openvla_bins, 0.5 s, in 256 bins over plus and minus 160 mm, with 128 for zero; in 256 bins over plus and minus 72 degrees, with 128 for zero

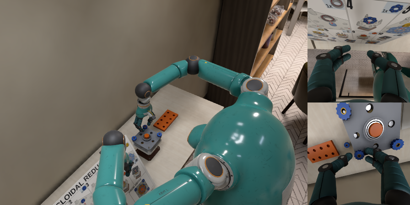R -44 118 1269, 2 73 68, -76 45 -47, 30, tips 0 -24 145, 12 23 147, -12 23 147. L -120 294 951, 3 73 69, 58 -57 58, 39, tips 0 29 145, 12 -27 147, -12 -27 147. Base. Camera 1082, -2 -73 -69

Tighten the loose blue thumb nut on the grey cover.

127 128 128 126 57 61 60 128 128 128 128 128 128 128 128 128 128 128 128 128 128 128 79 128 128 128 128 128 128 128 128 128 128 128 128
